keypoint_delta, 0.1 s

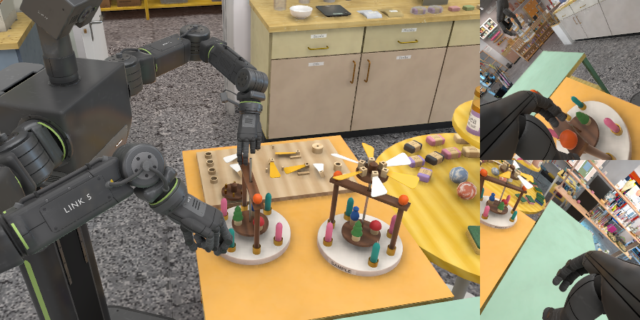R -63 575 588, 0 100 0, 100 0 -9, 30, tips 12 18 104, 20 61 105, 6 60 105, -8 34 55, -18 33 50. L 7 692 1058, -1 100 0, 9 0 100, 45, tips 13 -11 105, 20 -68 106, 5 -69 106, -9 -33 54, -18 -33 47. Base. Camera 909, 0 56 83, 100 1 0

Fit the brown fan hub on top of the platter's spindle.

R500500500495500500504500499t500500500i500499500m500500500r500500499l501500499 L472503515512499528487499473t500516501i500482500m500483500r500500501l500500500 B500500500
